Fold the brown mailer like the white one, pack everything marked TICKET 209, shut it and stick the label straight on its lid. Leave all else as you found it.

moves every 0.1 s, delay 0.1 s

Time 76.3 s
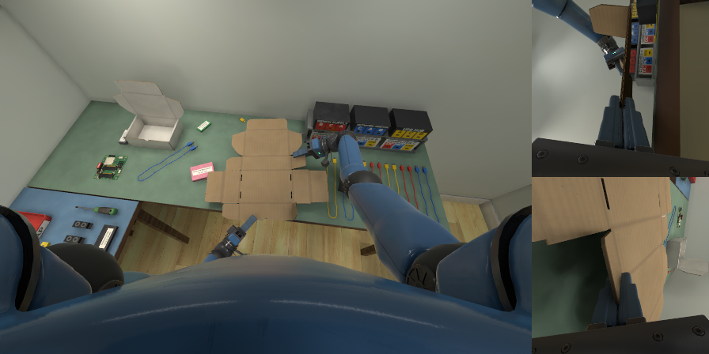C563 R531695377418556505443418491006e565625304 L487710310568475569502595532006e443651236 E500562

R498504499499501493500 L500496498479502498500
R497507499499502487500 L500495498477501500500
R496509500500502481500 L500494500475501501500
R496508499501502480500 L500493501475501501500
R497508498500502481500 L500494502476501501500
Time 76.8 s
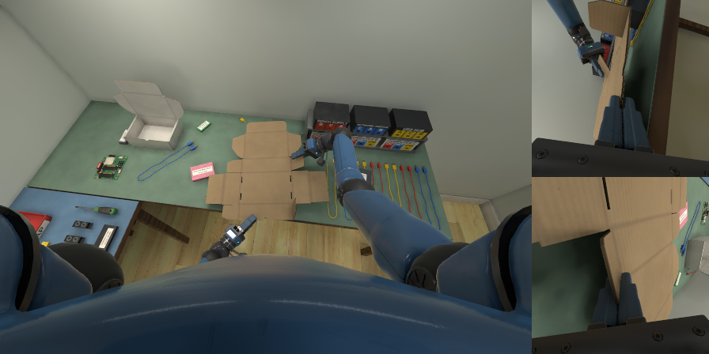C563 R530698377430571505429430494006e560631299 L486707309569505572505599489006e442646212 E500562

R497508498500502482500 L501495503478501502500
R496508498500502482500 L501496505478501502500
R496508498499502483500 L501497506478501501500
R496508498499502483500 L502497506478501501500
R496509497499502481500 L502498508476501501500
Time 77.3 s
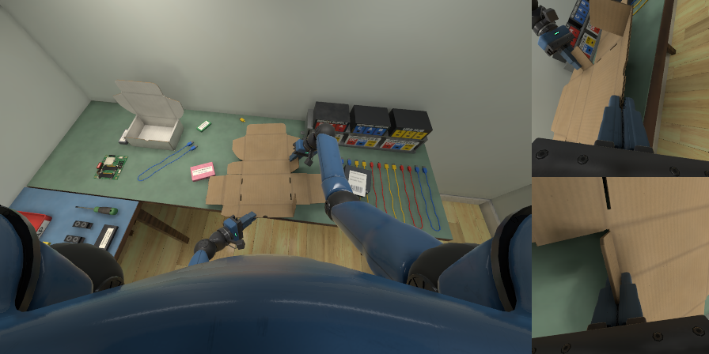C563 R529702377460591508408460497006e552636294 L486704311570535562502586449006e442643205 E500562

R495510497499502480500 L502498509474501501500
R495510497499502480500 L502499510474501501500
R495510497499502479500 L503501511473501501500
R495511497499502479500 L503502512473501501500
R495511498499502480500 L503503512473501501500
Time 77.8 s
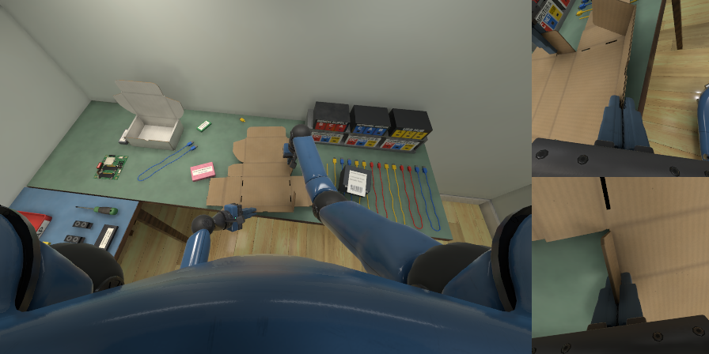C563 R527708377498600509400498501006e542635294 L486703315569561539501552415006e443647215 E500562

R495511498499502482500 L502504512473501501500
R496510498500502486500 L502504512473501501500
R497505497501501492500 L502504513473501500500
R498501498502500498500 L502502513475501500500
R499500498 L502500508484501500500
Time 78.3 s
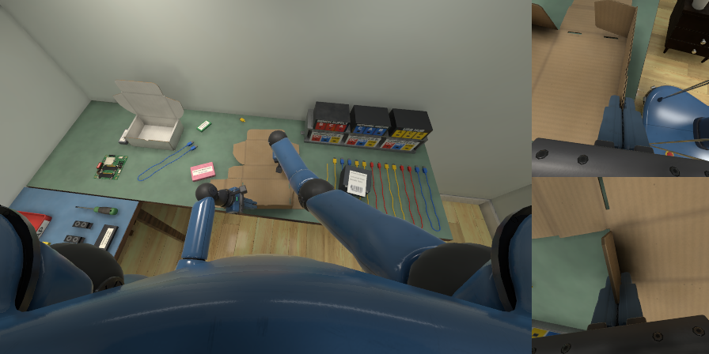C563 R526713376528596509404528504006e533629299 L487705321568574504501504400006e444652240 E500562

R500501498500500503500
R500502498498499512500
R501502498497498522500
R502503498496497527500
R503504498496497528500
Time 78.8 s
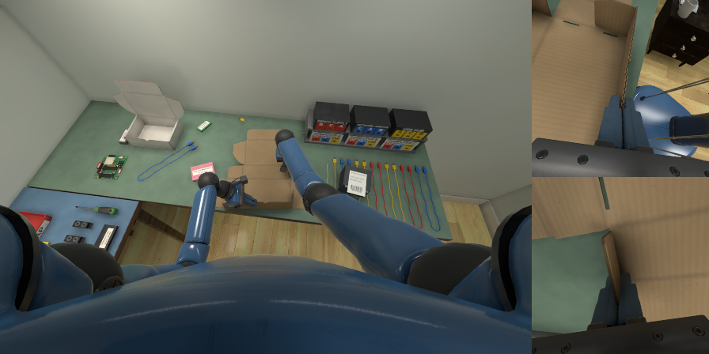C563 R527713377512599509401511502006e538632297 L487705323567574493501490400006e444652248 E500562

R503504499496498528500
R502504499496498526500
R500503498498499516500
R499501498499500506500
R498501498
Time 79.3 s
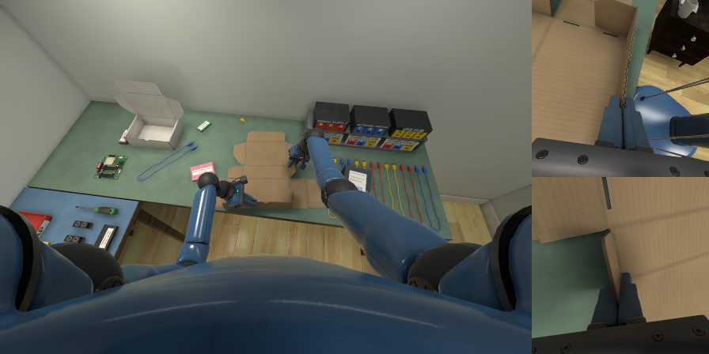C563 R528714377467594502406467499006e550630301 L486705323567574493501490400006e444652248 E500562

hold
R498501498500500501534 L502500501
hold
hold
hold
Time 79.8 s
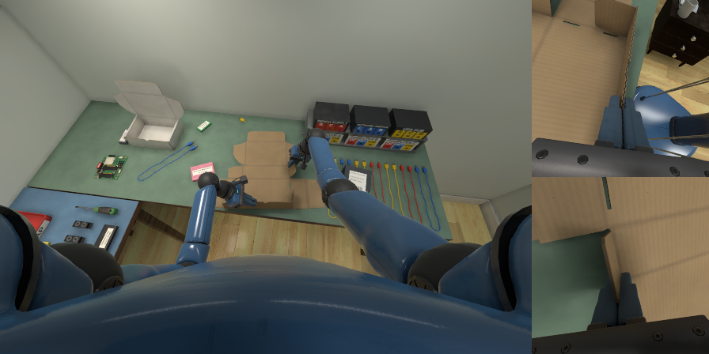C563 R529714377467594503406467498006e550630301 L486705323567574493501490401006e444652248 E500562

hold
hold
hold
hold
R500499500499500499500
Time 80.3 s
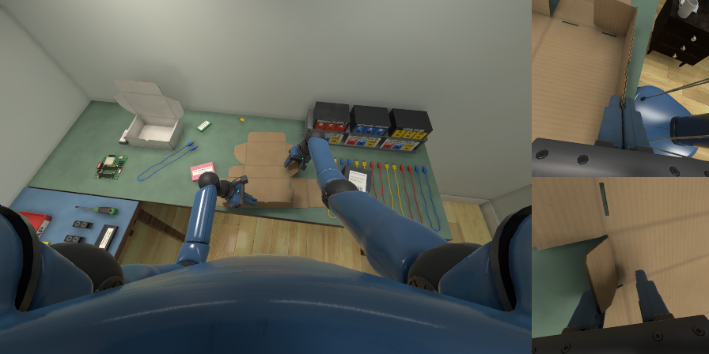C563 R528715376466594502406466499040e550631300 L487705323567574493500491400006e444652248 E500562

R501497499494499495500
R502495498490499491500
R502495499493499493500
hold
hold
